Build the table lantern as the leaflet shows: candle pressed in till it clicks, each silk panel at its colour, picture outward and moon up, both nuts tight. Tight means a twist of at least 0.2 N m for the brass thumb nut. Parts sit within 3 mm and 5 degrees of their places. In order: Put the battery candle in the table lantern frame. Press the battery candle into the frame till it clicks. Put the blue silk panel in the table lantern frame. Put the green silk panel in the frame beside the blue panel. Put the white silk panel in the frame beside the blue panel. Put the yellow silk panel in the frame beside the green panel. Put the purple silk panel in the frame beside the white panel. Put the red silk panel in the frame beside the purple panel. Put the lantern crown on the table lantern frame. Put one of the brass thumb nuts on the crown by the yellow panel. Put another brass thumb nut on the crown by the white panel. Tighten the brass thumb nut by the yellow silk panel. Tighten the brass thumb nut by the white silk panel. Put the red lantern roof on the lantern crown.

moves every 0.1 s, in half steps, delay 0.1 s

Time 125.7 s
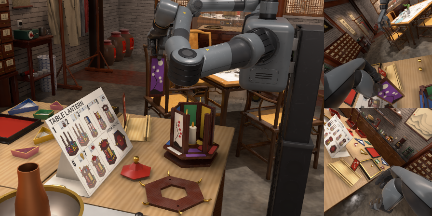C519 R519575729500600500401500489040t517518624i526575625m506575625r487540566e630525717 L501569610498600503522503403000t517462622i524447625m506447624r487458557e520555502

L548490449501548497500e534494459
L531498465499532498500
L514500483499516498500
hold
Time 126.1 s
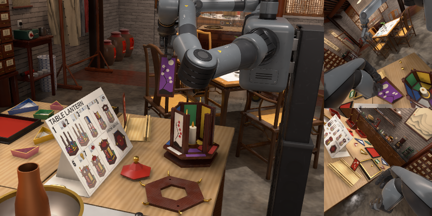C519 R519575729500600500401500489040t517518624i526575625m506575625r487540566e630525717 L509568602499600504497504400000t517462622i524447625m506447624r487458557e525555496

hold
hold
B499500501
B491500506
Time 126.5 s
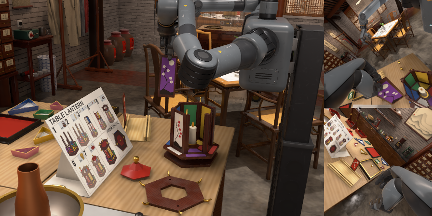C519 R519575729500600500401500489040t517518624i526575625m506575625r487540566e630525717 L509568602500600504497504400000t517462622i524447625m506447624r487458557e525555496

B476500515
B461499524
R515492494 L517494493 B452499531
B449498532
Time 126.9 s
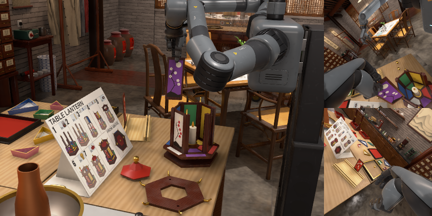C519 R524575720501600500401501483040t517518624i526575625m506575625r487540566e636525715 L522568593500600504503504400000t517462622i524447625m506447624r487458557e546555488

Lt507466482i498522489r500499499 B452499529
B463499522
B479500511
R487508506
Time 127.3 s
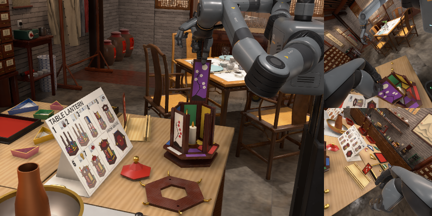C519 R534574710500600500403500476040t517518624i526575625m506575625r487540566e644525713 L540567582498600504510504401000t517462622i524447625m506448624r486457556e569555480

hold
R492504501
hold
L508496499
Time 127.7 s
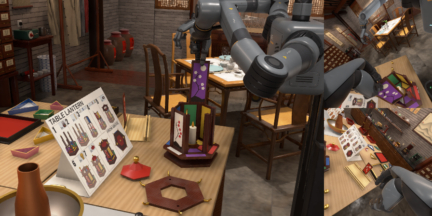C519 R532575711501600500403501476040t517518624i526575625m506575625r487540566e644525713 L538568583500600504510504401000t517462622i524447625m506448624r486457556e569555480

hold
hold
L496502502
hold
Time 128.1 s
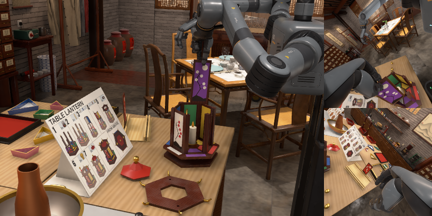C519 R533575711500600500403500476040t517518624i526575625m506575625r487540566e644525713 L538568584499600504510504401000t517462622i524447625m506448624r486457556e569555480

hold
L504514498
L502530499
L500538500
